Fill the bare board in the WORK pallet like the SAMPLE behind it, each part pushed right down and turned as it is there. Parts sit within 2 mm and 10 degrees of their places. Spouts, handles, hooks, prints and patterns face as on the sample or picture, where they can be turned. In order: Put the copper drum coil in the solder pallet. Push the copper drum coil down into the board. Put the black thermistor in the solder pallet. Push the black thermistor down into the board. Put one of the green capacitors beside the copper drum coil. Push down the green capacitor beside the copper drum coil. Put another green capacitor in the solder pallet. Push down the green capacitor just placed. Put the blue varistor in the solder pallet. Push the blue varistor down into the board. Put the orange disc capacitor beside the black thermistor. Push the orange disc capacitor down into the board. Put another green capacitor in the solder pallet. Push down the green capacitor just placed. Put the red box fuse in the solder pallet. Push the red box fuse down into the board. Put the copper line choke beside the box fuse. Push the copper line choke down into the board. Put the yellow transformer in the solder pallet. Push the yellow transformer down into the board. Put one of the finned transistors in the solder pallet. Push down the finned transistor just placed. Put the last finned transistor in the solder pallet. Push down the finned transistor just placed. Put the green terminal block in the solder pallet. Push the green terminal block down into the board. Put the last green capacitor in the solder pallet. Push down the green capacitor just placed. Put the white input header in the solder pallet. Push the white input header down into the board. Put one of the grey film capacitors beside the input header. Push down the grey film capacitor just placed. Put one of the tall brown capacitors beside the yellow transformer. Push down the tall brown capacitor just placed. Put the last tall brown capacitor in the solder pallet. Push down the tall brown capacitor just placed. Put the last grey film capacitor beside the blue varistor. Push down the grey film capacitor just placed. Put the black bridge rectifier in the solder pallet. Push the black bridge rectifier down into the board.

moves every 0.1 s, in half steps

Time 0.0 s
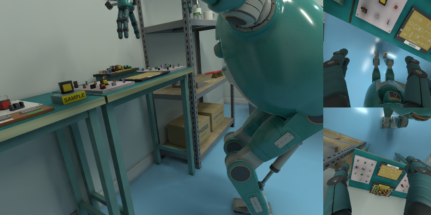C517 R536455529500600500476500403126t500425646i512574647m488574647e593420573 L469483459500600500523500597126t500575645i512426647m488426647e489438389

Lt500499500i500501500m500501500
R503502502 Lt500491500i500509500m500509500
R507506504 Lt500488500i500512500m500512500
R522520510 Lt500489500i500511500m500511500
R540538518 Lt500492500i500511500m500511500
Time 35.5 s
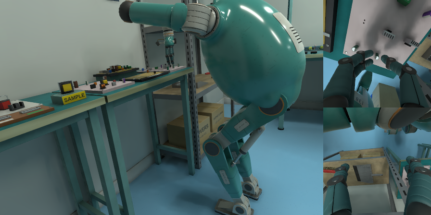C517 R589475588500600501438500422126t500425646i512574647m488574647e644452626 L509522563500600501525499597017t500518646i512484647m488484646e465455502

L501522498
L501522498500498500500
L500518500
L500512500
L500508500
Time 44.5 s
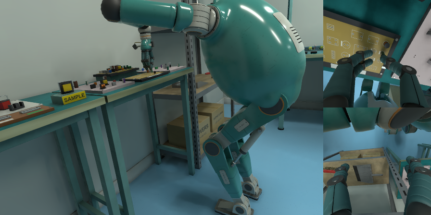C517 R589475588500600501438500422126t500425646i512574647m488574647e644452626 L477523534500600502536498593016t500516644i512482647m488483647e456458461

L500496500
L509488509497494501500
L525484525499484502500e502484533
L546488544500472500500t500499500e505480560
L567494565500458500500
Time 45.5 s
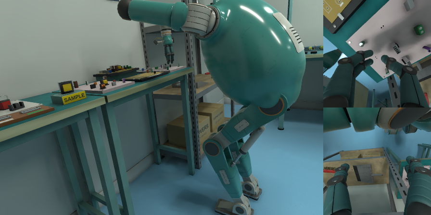C517 R589475588500600501438500422126t500425646i512574647m488574647e644452626 L508520564500600500470500596017t500518645i512483647m488484647e465452500

L575500571501452498500
L553502552500464500500
L531506531502480501500
L514506512503492499500
L504506505501496498500
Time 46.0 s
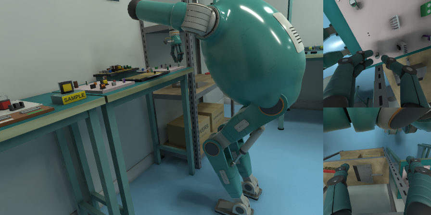C517 R589475588500600501438500422126t500425646i512574647m488574647e644452626 L519521574500600501450499586017t500518645i512483647m488484647e474452514

hold
L500502500
hold
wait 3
L498508499
L498514499502502501500
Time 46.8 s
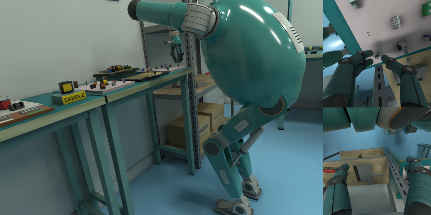C517 R589475588500600501438500422126t500425646i512574647m488574647e644452626 L519522574500600501449499586017t500518645i512483647m488484647e474452514

L498520499
L498522499
L500518500
L500512500
L500506500
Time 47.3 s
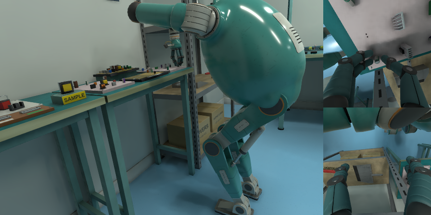C517 R589475588500600501438500422126t500425646i512574647m488574647e644452626 L518527574500600501450498587017t500518645i512483647m488484647e473455515

hold
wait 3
L502500501
L501500503
L501500503
hold
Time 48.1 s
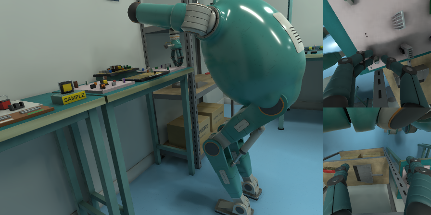C517 R589475588500600501438500422126t500425646i512574647m488574647e644452626 L518527574500600502450498587017t500518645i512483647m488484647e473455515

hold
Lt500493500m500506500
hold
Lm500507499
Lm500507499
Lt500497500m500508498
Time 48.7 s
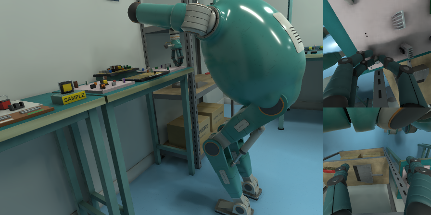C517 R589475588500600501438500422126t500425646i512574647m488574647e644452626 L518527574500600502450498587009t500512646i512483647m488489647e473455515

Lt500495500m500508497
Lt500494499m500510496
Lt500493498
Lt500492497m500510496
Lt500492496
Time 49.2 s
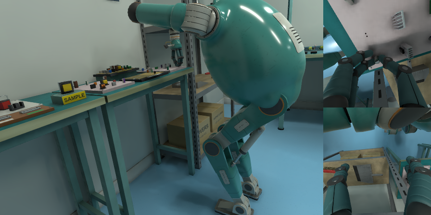C517 R589475588500600501438500422126t500425646i512574647m488574647e644452626 L518527574500600502450498587008t500511646i512483647m488490647e473455515

hold
hold
L500492500
L498480499
L492468493
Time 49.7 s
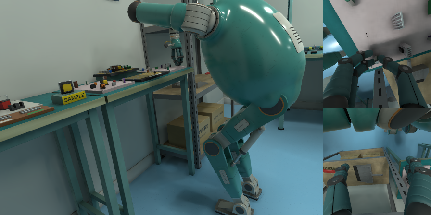C517 R589475588500600501438500422126t500425646i512574647m488574647e644452626 L518525574500600502450498587007t500511646i512483647m488490647e473454515

L482464483500502500500
L456466460500506500500
L431474434500508500500e456484418
L408488414500510500500e448490391
L397498401497514501500
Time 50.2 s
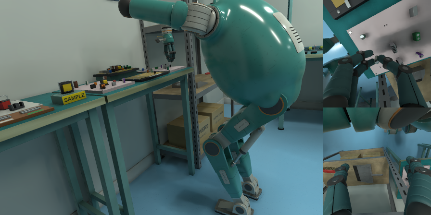C517 R589475588499600500438500422126t500425646i512574647m488574647e644452626 L504517561500600502455498589007t500511646i512483647m488490647e464450497

L391502396497514501500
L393498400500514500500
L405500411500512500500
L419502423497510501500e497506402
L446506449497506501500e502504439
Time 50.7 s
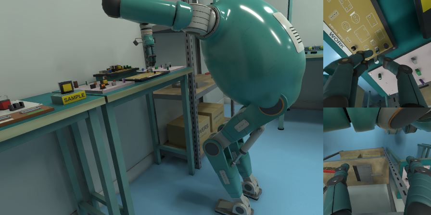C517 R589475588500600500438500422126t500425646i512574647m488574647e644452626 L478518535500600501466499594007t500511646i512483647m488490647e457453463

L472510476499504502500e501502469
L490518492
L498522499
L500520500
L500514500
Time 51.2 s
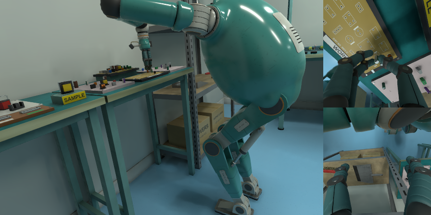C517 R589475588500600501438500422126t500425646i512574647m488574647e644452626 L474522532499600501468499595007t500511646i512483647m488490647e457455459

hold
hold
hold
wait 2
L500506500501502498500
L500510500504504497500
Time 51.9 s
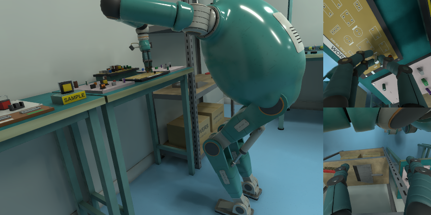C517 R589475588500600501438500422126t500425646i512574647m488574647e644452626 L474524532500600502469499595007t500511646i512483647m488490647e457456459

L498508499504502497500
hold
hold
hold
L500504500
L500508500
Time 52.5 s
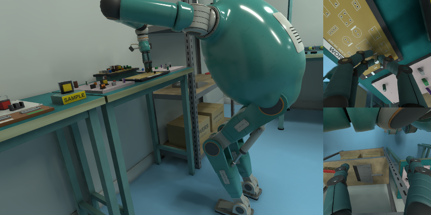C517 R589475588500600501438500422126t500425646i512574647m488574647e644452626 L474525532501600503469498595007t500511646i512483647m488490647e457456458

L500510500
L500508500500498500500
L500506500500490500500
L501504498500484500500
hold
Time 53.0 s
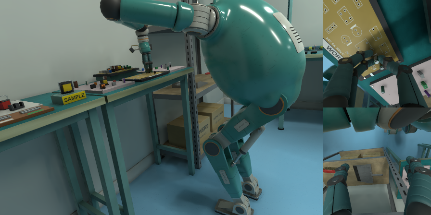C517 R589475588500600501438500422126t500425646i512574647m488574647e644452626 L474526532501600503463497593007t500510645i512483647m488489647e457457458

L500502500500496500500
hold
hold
Lt500501500m500502499
Lt500499500m500501500
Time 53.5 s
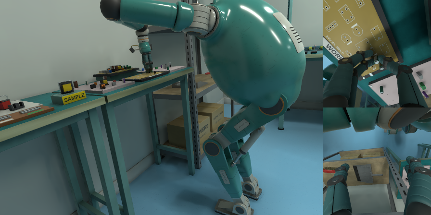C517 R589475588500600501438500422126t500425646i512574647m488574647e644452626 L474526532501600503462497592007t500511646i512483647m488489647e457457458

Lt500501500i500498500m500499500
Lt500502500i500497500m500497500
Lt500504500i500495500m500496500
Lt500507500m500494500
Lt500505500i500499500
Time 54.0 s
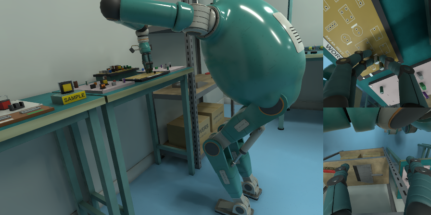C517 R589475588500600501438500422126t500425646i512574647m488574647e644452626 L474526532501600503462497592016t500515646i512479647m488485647e457457458

Li500503500
L500496500i500504500m500499499
L500490500
L501482498
L502472497
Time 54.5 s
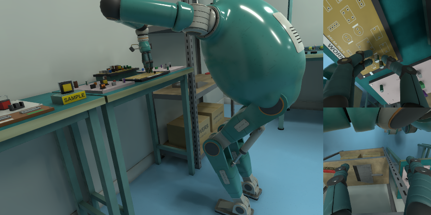C517 R589475588500600501438500422126t500425646i512574647m488574647e644452626 L474524532501600503462497592019t500518646i512482647m488482646e457456458

L507468492497504501500
L512474486497508501500
L514488483497508501500
L510504485497506501500
L505512491499504502500
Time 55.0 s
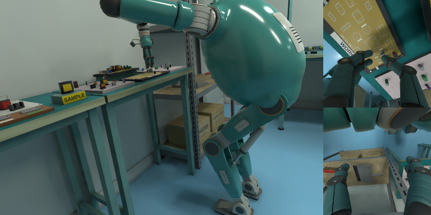C517 R589475588500600501438500422126t500425646i512574647m488574647e644452626 L477519529500600502466499594019t500518646i512483647m488482646e458454456

L502512497
L500510500
L500510500
L499510502
L499510502
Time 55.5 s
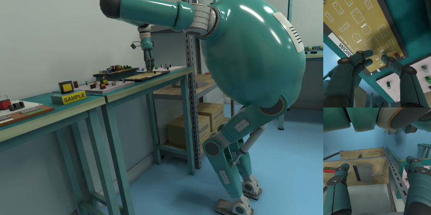C517 R589475588500600501438500422126t500425646i512574647m488574647e644452626 L477522528499600502467498594018t500518646i512483647m488482646e457455456

L499510502
L499512502
Lt500502501
Lt500504501
hold
Lt500505502
Lt500506502
L500504500t500503502i500501500m500501500
L499494502t500497500i500505499m500504499e503488504
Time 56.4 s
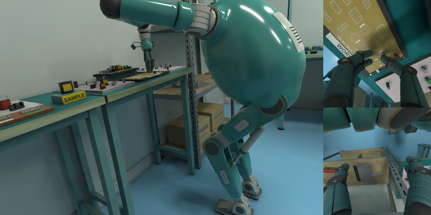C517 R589475588500600501438500422126t500425646i512574647m488574647e644452626 L477523529499600502467498594017t500517644i512483647m488482646e457456456

L494484515t500491497i500509497m500509497e502488517
L488476539498498499500t500486494i500512496m500511496e498490536
L479482571t500490496i500509497m500509497
L467490605500496500500t500507503i500495502m500496502
L459496628500494500500t500511505
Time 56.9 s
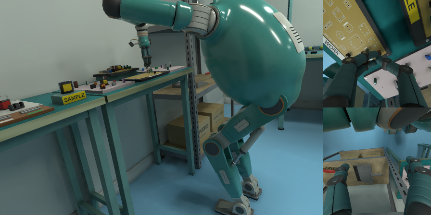C517 R589475588500600501438500422126t500425646i512574647m488574647e644451626 L472518543500600501466499594000t500506641i512493644m488492643e457454470

L455498638500494500500i500492503m500493503
L459502631502494501500
L464506618502494501500e531512609
L471508589
L482512552502498501500
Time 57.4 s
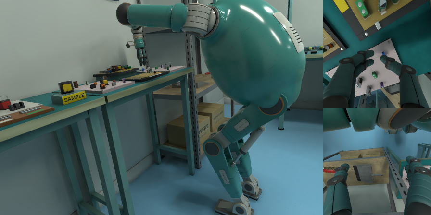C517 R589475588500600501438500422126t500425646i512574647m488574647e644451626 L462519575500600500461500592013t500516645i512485646m488486646e463458500

L490514522
L496512507
L499508502
hold
hold
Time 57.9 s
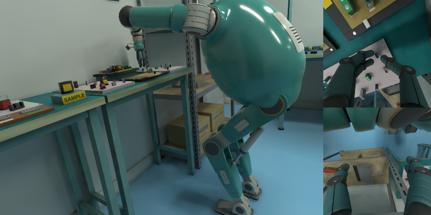C517 R589475588500600501438500422126t500425646i512574647m488574647e644452626 L461522578500600501461499592013t500516645i512485647m488486646e464460503

hold
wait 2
L498508499
L498516499
L498520499
L500520500
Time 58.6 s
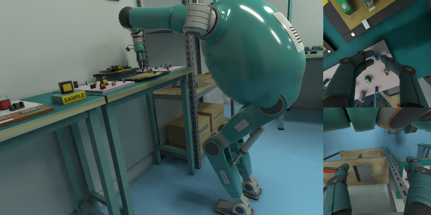C517 R589475588500600501438500422126t500425646i512574647m488574647e644452626 L460525578500600501460499592013t500516645i512485647m488486646e464462503

L500518500
L500514500
L500508500
hold
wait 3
Lt500492500m500510497
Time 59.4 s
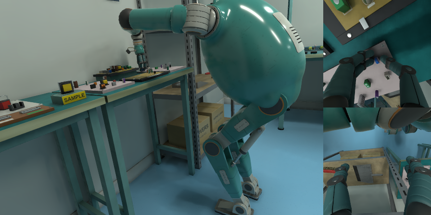C517 R589475588500600501438500422126t500425646i512574647m488574647e644452626 L460528578500600501461499592013t500516645i512485647m488486646e463463503

hold
Lt500493499m500509496
Lt500496499m500508497
Lt500495498m500509496
Lt500493498m500509496
